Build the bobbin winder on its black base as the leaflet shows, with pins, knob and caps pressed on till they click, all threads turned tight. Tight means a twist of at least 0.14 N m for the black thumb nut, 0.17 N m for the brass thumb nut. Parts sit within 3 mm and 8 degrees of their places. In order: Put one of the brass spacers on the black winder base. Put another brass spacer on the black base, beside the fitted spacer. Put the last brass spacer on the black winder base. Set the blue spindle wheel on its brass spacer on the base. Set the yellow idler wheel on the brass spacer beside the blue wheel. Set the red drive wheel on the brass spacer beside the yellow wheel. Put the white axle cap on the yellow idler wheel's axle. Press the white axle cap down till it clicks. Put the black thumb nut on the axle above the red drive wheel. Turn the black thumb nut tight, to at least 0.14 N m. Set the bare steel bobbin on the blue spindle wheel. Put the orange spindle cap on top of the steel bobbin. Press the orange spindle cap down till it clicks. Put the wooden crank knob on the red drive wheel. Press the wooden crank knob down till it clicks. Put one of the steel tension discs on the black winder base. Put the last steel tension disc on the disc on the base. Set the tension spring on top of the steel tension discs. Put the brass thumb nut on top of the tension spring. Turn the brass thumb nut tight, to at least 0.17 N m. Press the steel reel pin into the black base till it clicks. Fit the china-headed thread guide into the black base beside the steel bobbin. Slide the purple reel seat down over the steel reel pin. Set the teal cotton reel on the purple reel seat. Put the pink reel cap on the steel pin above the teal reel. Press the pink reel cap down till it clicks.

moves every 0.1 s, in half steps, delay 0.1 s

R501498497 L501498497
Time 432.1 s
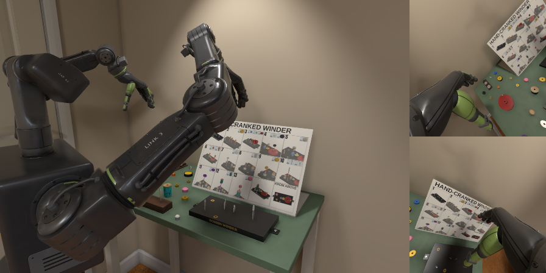C514 R515527460500600501577500564096t515488623i521606624m504606625r487607622l472604602e502517377 L433533508500600500423500436096t515512623i521394624m504394625r487393622l472396602e343510482

R501494497 L501494497
R499484496e500486500 L501482497e500486500
R499470496e502470499 L499468496e498470501
R501456497e500458500 L499456496e500458500
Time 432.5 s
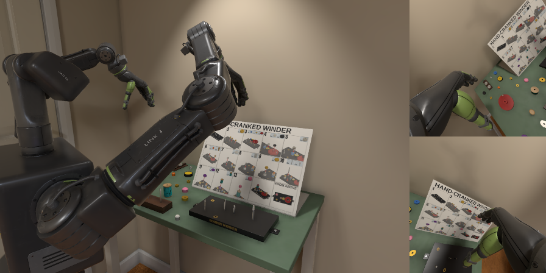C514 R515524460500600500577500564096t515488623i521606624m504606625r487607622l472604602e502515378 L433531508500600500423500436096t515512623i521394624m504394625r487393622l472396602e343509482

R501448497e495454503 L499446496e501454497
R499448498e495454503 L501446497e502456499
R499450496e498456501 L501450497e502456499
R499454496e500458500 L499456498e500458500
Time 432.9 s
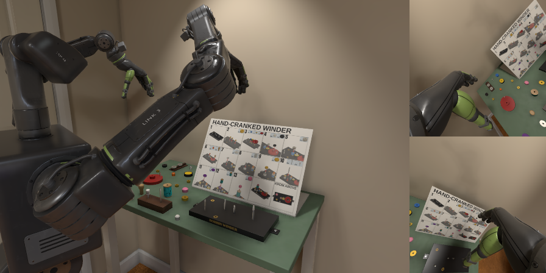C514 R515514460500600500577500564096t515488623i521606624m504606625r487607622l472604602e501506378 L433520508501600500423500436096t515512623i521394624m504394625r487393622l472396602e343499482

R501458497e502458499 L499458496e498460501
R501458497e500458500 L499458496e498460501
R499456496e500458500 L499456496e500458500
R499456496e500458500 L501454497e500458500
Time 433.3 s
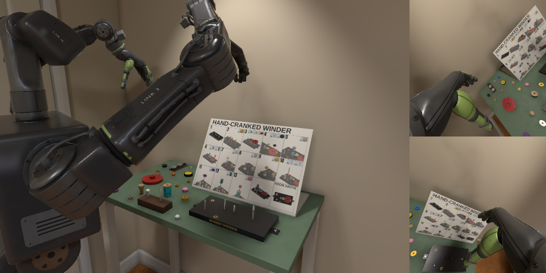C514 R515505460500600500577500564096t515488623i521606624m504606625r487607622l472604602e501496378 L433511508500600500423500436096t515512623i521394624m504394625r487393622l472396602e343490482

R498456497e500458500 L501456497e500458500
R499460496e502460499 L498462497e498460501
R501470497e508466497 L498470497e495464503
R501486497e506482498 L499484496
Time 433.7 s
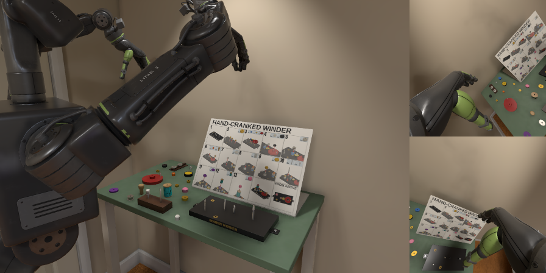C514 R515496460500600500577500564096t515488623i521606624m504606625r487607622l472604602e501487378 L433503508500600500423500436096t515512623i521394624m504394625r487393622l472396602e343481482

hold
R499500496
hold
hold
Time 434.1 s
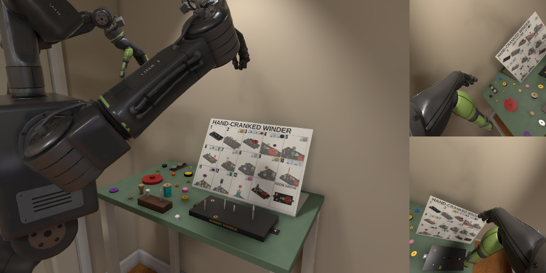C514 R515496460500600500577500564096t515488623i521606624m504606625r487607622l472604602e502485377 L433502508500600500423500436096t515512623i521394624m504394625r487393622l472396602e343478482

hold
L501496497 B502493493
B505479480
B507465467
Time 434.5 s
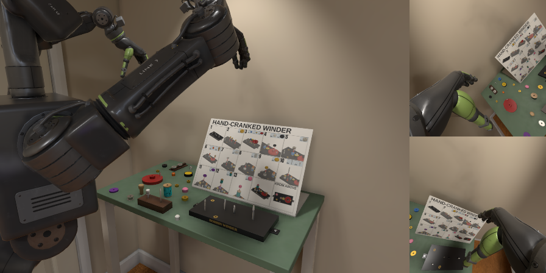C514 R516495458501600500578500563096t515488623i521606624m504606625r487607622l472604602e503485376 L435502508501600500422500437096t515512623i521394624m504394625r487393622l472396602e344478482

B508458461
B508461464
B506473476
hold
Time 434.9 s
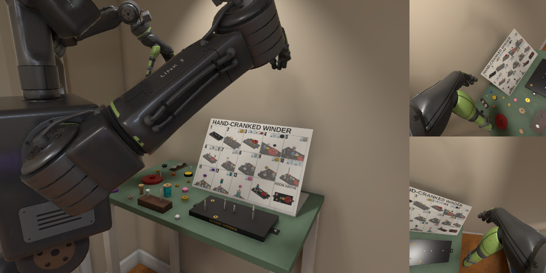C514 R541496431499600501584500554096t515488623i521606624m504606625r487607622l472604602e515485354 L465502489499600501416500446096t515512623i521394624m504394625r487393622l472396602e368477477

hold
hold
hold
hold
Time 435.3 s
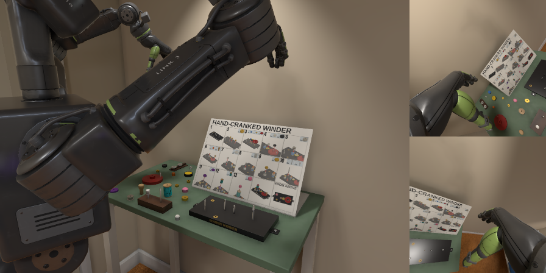C514 R536495434501600500584499554096t515488623i521606624m504606625r487607622l472604602e515485353 L461502492501600499416501446096t515512623i521394624m504394625r487393622l472396602e369479476

hold
hold
hold
hold
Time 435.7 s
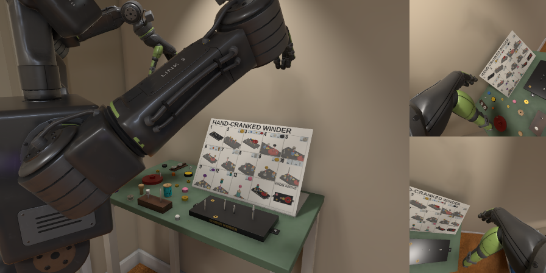C514 R540496431500600501585500553096t515488623i521606624m504606625r487607622l472604602e516485352 L464502490500600500416500446096t515512623i521394624m504394625r487393622l472396602e371478476

hold
hold
R502502496503500503500
R497506503507498507500
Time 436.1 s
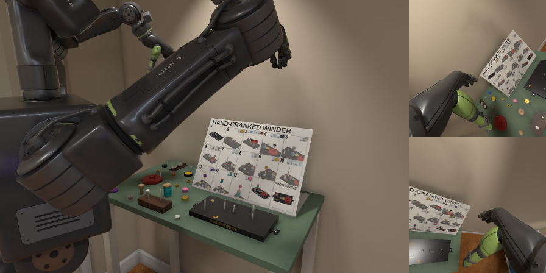C514 R538495432500600500585500553096t515488623i521606624m504606625r487607622l472604602e515485352 L463502491500600500416500446096t515512623i521394624m504394625r487393622l472396602e370478476

R488508511511496512500
R478512520516494518500e512512495
R469514525523492525500e516518488
R461514529526492533500e521526487
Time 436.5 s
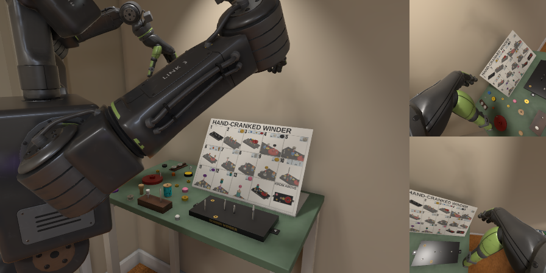C514 R535498436489599510582504557096t515488623i521606624m504606625r487607622l472604602e517487351 L463502491500600500416500446096t515512623i521394624m504394625r487393622l472396602e370478476

R454510530532494541500e523532487
R447504528535494549500e527536482
R441496523538494557500e528542478
R434482519539496567500e530546476
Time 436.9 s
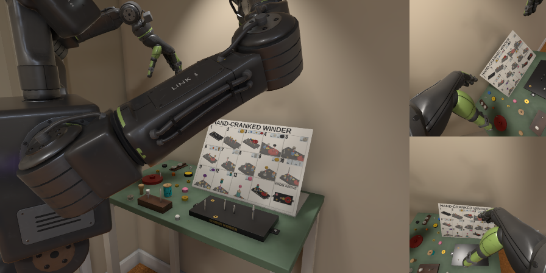C514 R523500444458585531576515563096t515488623i521606624m504606625r487607622l472604602e522494348 L463502491500600500416500446096t515512623i521394624m504394625r487393622l472396602e370478476

R433466512539498577500e530550473
R439450501539498586500e529554469
R450436486537500596500e528560465
R466420471532500605500e525564462
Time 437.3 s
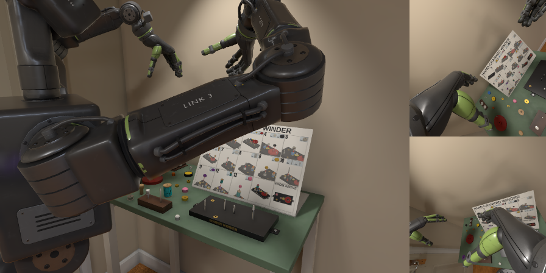C514 R508490447420536548559537572096t515488623i521606624m504606625r487607622l472604602e528504342 L463502491500600500416500446096t515512623i521394624m504394625r487393622l472396602e370478476

R488410457527500612500e521566457
R513408443523500619500e518568457
R539412433518496626500e513568448
R565420423515494631500
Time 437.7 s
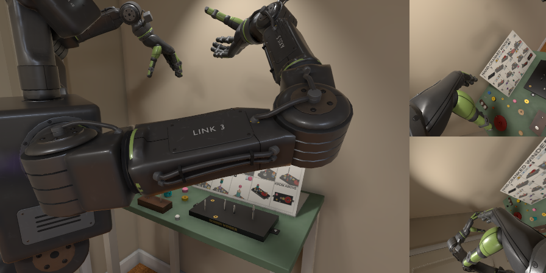C514 R507468438424455548518556581096t515488623i521606624m504606625r487607622l472604602e533518333 L463502491500600500416500446096t515512623i521394624m504394625r487393622l472396602e370478476

R590436417511492635500
R607458416509488637500
R617484418508484638500
R618508422506482636500
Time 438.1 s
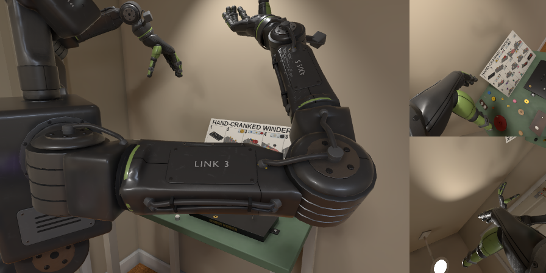C514 R530455420496408539460538584096t515488623i521606624m504606625r487607622l472604602e534531321 L463502490500600500416500446096t515512623i521394624m504394625r487393622l472396602e370479476

R612532427507482631500
R597550432510484625500
R583564437511486621500
R564574440513486617500
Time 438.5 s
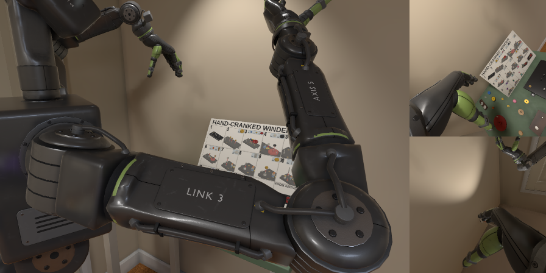C514 R556464405570441539440479577096t515488623i521606624m504606625r487607622l472604602e531541309 L463502490500600500416500446096t515512623i521394624m504394625r487393622l472396602e370479476

R546582443513490611500
R530586446514492606500
R514588450513496601500
R500592452510500595500
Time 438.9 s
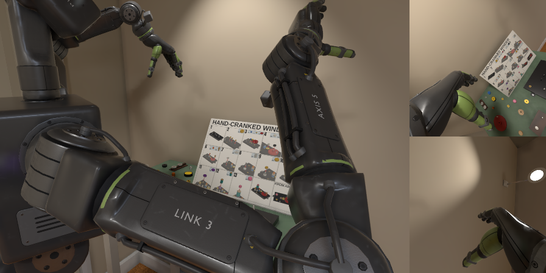C514 R566485394590506544471433568096t515488623i521606624m504606625r487607622l472604602e527546300 L464502490500600500416500446096t515512623i521394624m504394625r487393622l472396602e371478476

R489596454508506590500
R484602455505510584500e481510469
R480610456501514582500e479508468
R476622455495518582500e478504466
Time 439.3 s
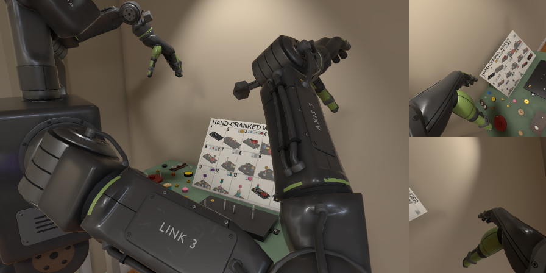C514 R563509384570558542523427564096t515488623i521606624m504606625r487607622l472604602e522548292 L463502490500600500416500446096t515512623i521394624m504394625r487393622l472396602e371478476

R476638452487524579500e474498459
R477656451479526575500e473496460
R482658447473526566500e472492463
R486646448471522552500e475490466
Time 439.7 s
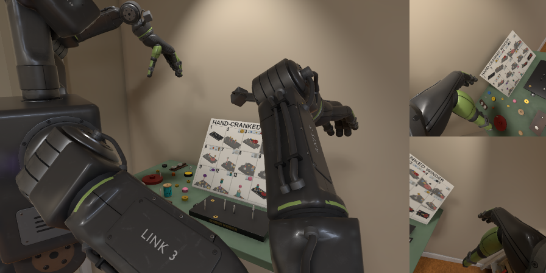C514 R557542373531592525568460561096t515488623i521606624m504606625r487607622l472604602e516548283 L463502490500600500416500446096t515512623i521394624m504394625r487393622l472396602e370478476

R490622453474518540500e482490476
R491596460478514530500e486492481
R489572467482510522500e490494485
R492552475486508515500
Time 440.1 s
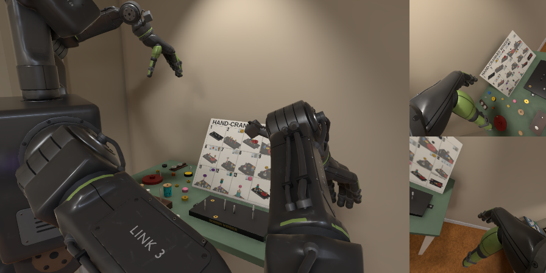C514 R554568363506600505583492556096t515488623i521606624m504606625r487607622l472604602e511546277 L463502490500600500416500446096t515512623i521394624m504394625r487393622l472396602e370478476

R494532484492504509500
R496514493
R497502497499500501500
hold
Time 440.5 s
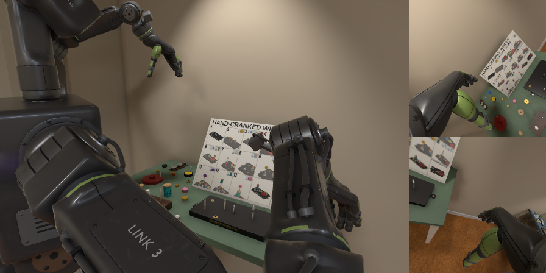C514 R553574359500600500584500554096t515488623i521606624m504606625r487607622l472604602e510546275 L463502490500600500416500446096t515512623i521394624m504394625r487393622l472396602e371478476

hold
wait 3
R500496500
hold
hold
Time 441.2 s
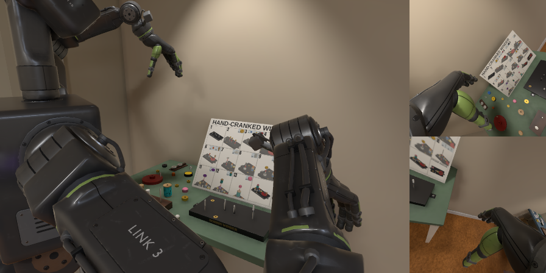C514 R553574359500600500584500554096t515488623i521606624m504606625r487607622l472604602e510546276 L463502490500600500416500446096t515512623i521394624m504394625r487393622l472396602e371478476

hold
L499500501
L492506509500498500500
L480520526501494501500
L466536543501490501500
L457554557500488503500
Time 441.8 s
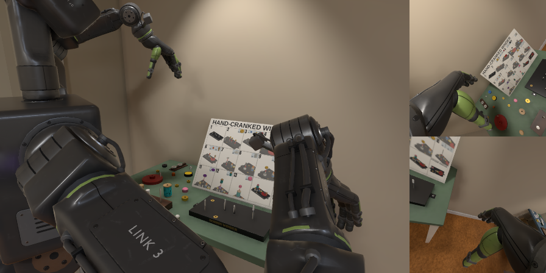C514 R553574359500600500584500554096t515488623i521606624m504606625r487607622l472604602e510546276 L462504493500600500417500445096t515512623i521394624m504394625r487393622l472396602e369480477

L450574564500486503500
L448592562498486504500
L452608554498488504500
L461620540500490506500
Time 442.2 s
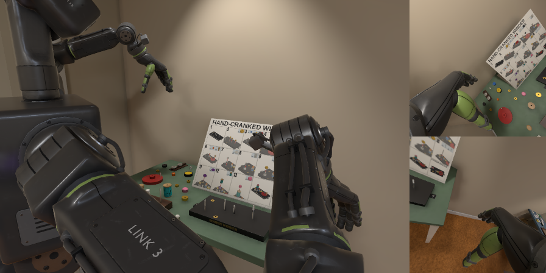C514 R553574359500600500584500554096t515488623i521606624m504606625r487607622l472604602e510546276 L452520506498600500423498437096t515512623i521394624m504394625r487393622l472396602e361493483

R499498499 L475626523500496506500
L490624504
L506618486499506501500
L519608470500510500500
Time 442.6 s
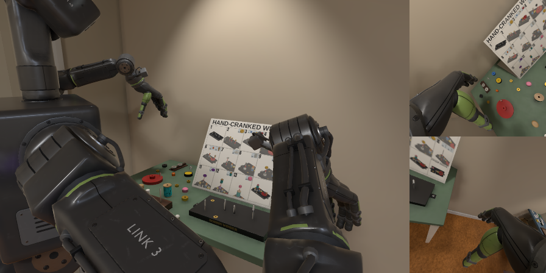C514 R553574359500600500584500554096t515488623i521606624m504606625r487607622l472604602e510546276 L446547511495600498425495434096t515512623i521394624m504394625r487393622l472396602e356515490

L529592458501512499500e516592518
L534574451502514496500
L535556450500514494500
L532540455500512494500
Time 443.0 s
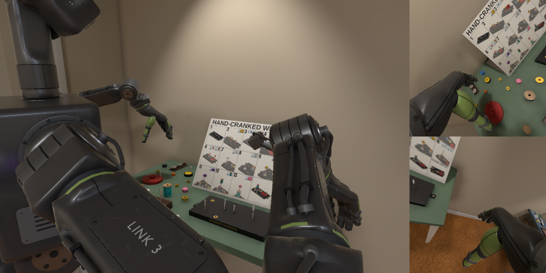C514 R553573359500600500584500554096t515488623i521606624m504606625r487607622l472604602e510545275 L452567503496600499420496441096t515512623i521394624m504394625r487393622l472396602e359535494

L523524466502508496500
L514512480502506496500
hold
L500500497
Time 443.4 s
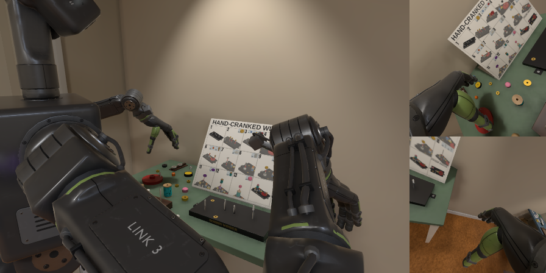C514 R553574359500600500584500554096t515488623i521606624m504606625r487607622l472604602e510545275 L458574496500600500416500446096t515512623i521394624m504394625r487393622l472396602e364545494

hold
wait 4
L499496499
hold
hold
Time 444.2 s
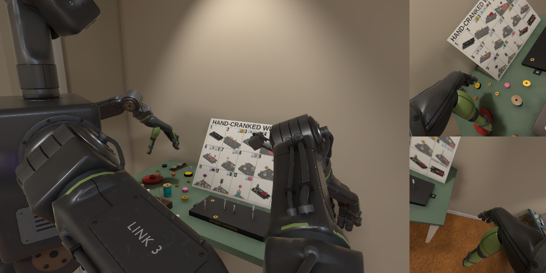C514 R553574359500600500584500554096t515488623i521606624m504606625r487607622l472604602e510545275 L458574496500600500415500447096t515512623i521394624m504394625r487393622l472396602e364545494

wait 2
Li498500500m500512501r500507501l500501501
Li496500500m500543488r500533498l502518507
Li495500500m501559464r502561474l505549500
Lm502545454r502555453l507563474
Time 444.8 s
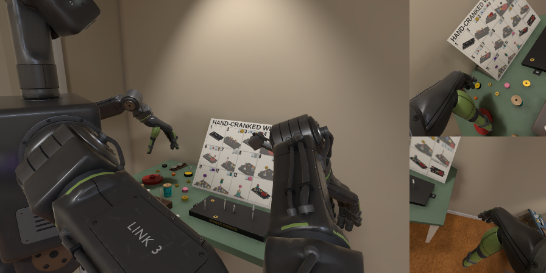C514 R553574359500600500584500554096t515488623i521606624m504606625r487607622l472604602e510545275 L458574495500600500415500447088t515512623i518395624m504423621r487415622l473406607e364546494

Li498500500m502521465r504532452l505544454
Lm501505485r502506471
Lm501502493r500501491l500501480
Lm500500495r500500494l501500494
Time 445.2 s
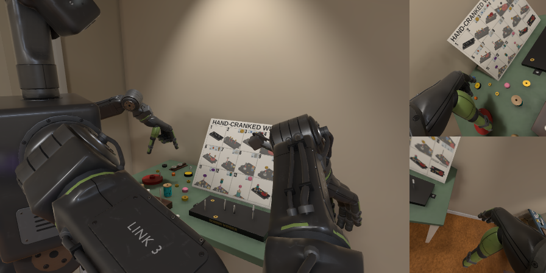C514 R553574359500600500584500554096t515488623i521606624m504606625r487607622l472604602e510545275 L458574495500600500415500447072t515512623i516395624m506457579r490459570l478461565e364546494

L504506504500496500500t500490501i500510501l501500496
L515522511500492500500t500488501i500511501
L525536516500488500500t500487501i500513500
L527542519500486500500t500490497i499513490
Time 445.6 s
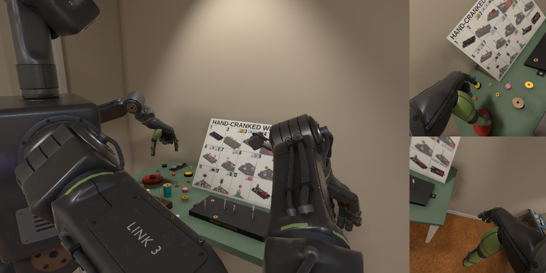C514 R553574359500600500584500554096t515488623i521606624m504606625r487607622l472604602e510545275 L460577497500600500418500443057t515502624i516405625m506456574r490460566l479461560e366549495

L527542519500484500500t500489490i500514484
L529542517500484500500t501487483i501512484
L529542517500484500500t501491485i502510491
L526542517500486500500t501489491i502510497
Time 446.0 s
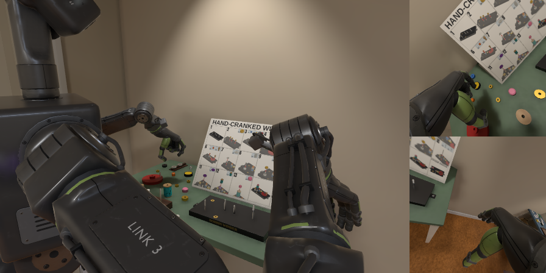C514 R553574359500600500584500554096t515488623i521606624m504606625r487607622l472604602e510545275 L467587501500600499425499434033t516487612i516422609m506456574r490460566l479461560e374559494

L527540519501486499500t500489497i500505500
L527540519501486499500t500492499i500505500
L526542517501486499500t500496498i501505498m500500499r500500499l500500499
L526542517500484500500t500502500i500502500m501500500r500499500l500499500
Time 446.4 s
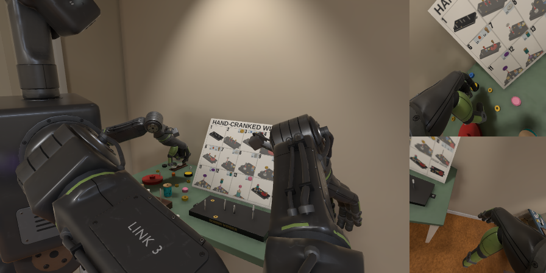C514 R553574359500600500584500554096t515488623i521606624m504606625r487607622l472604602e510545275 L473596505500600499432500427018t517476607i517430608m506456574r490460566l479461560e381567493

L527540519500484500500t500501500m500500501r500499500l500499500
L527540519501486499500t500497499i500504499m500500499r500500499
L525542516501488499500t501487496i502513494m500500497r500500497l500500498
L518542511500490500500t500498500i500502500m500500499r500501500l500501500
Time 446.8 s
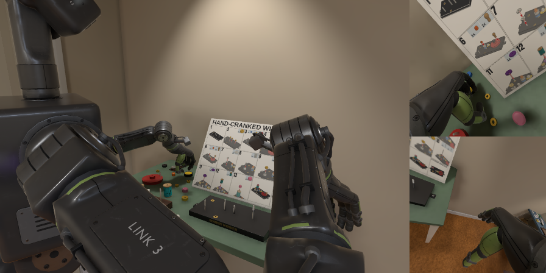C514 R553574359500600500584500554096t515488623i521606624m504606625r487607622l472604602e510545275 L479605509500600500441500420014t517475606i518434607m506456574r490459565l479460559e388573490

L511532509500492500500i499495502m500500501
L503516503r500500502
Lt500503501
Lm500500501
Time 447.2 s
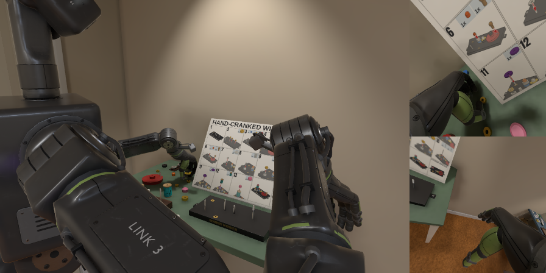C514 R553574359500600500584500554096t515488623i521606624m504606625r487607622l472604602e510545275 L481611511500600499444499417014t517474606i517433607m506457574r490460566l478461559e391577488

hold
L499500501
L499504499
L499506496
L498506494
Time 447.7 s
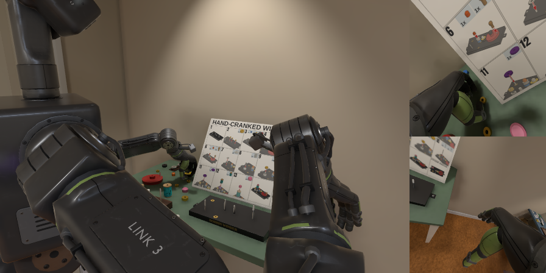C514 R553574359500600500584500554096t515488623i521606624m504606625r487607622l472604602e510545275 L481612511500600499444500417015t517474606i517432608m506457574r490460566l478461559e391577488

L496508496
L496508496
L497508497
L497506497
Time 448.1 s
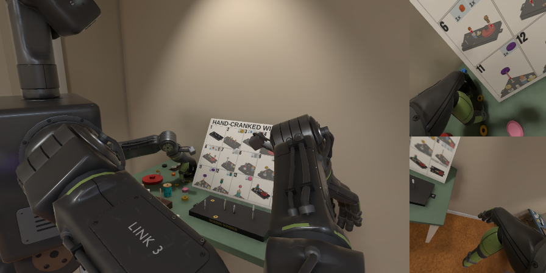C514 R553574359500600500584500554096t515488623i521606624m504606625r487607622l472604602e510545275 L481614510500600499444499417015t517474606i517432608m506457574r490460566l478461559e391578487

L499508499
L499508499e498498504
L497508500
L497508500
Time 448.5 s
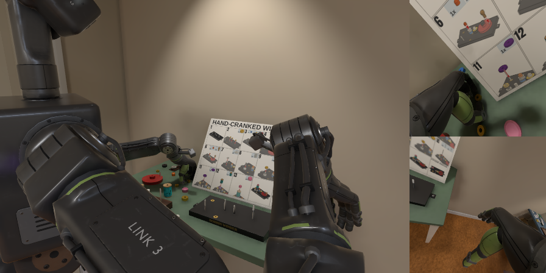C514 R553574359500600500584500554096t515488623i521606624m504606625r487607622l472604602e510545275 L481616509500600499444499417015t517474606i517432608m506457574r490460566l478461559e391578487

L499508499
L499498499
hold
Li500499501
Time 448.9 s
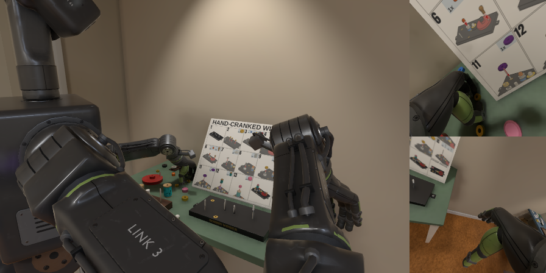C514 R553574359500600500584500554096t515488623i521606624m504606625r487607622l472604602e510546276 L481617509500600500444500417015t517475606i517432607m506457574r490460566l478461559e390578487

hold
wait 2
Lt501498500i500502501
Lt500495500i500505500
hold
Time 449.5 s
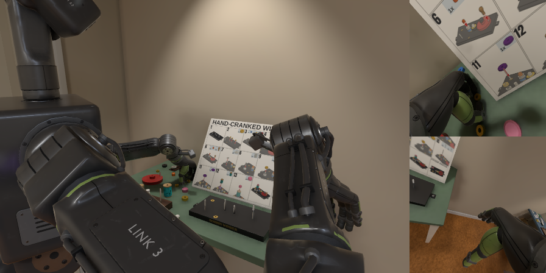C514 R553574359500600500584500554096t515488623i521606624m504606625r487607622l472604602e510546276 L481617509500600500444500417014t517474606i517433608m506457574r490460566l478461559e390578488

L499500499t500496500i500505500
Li501505500
hold
Lt500498500i500505500
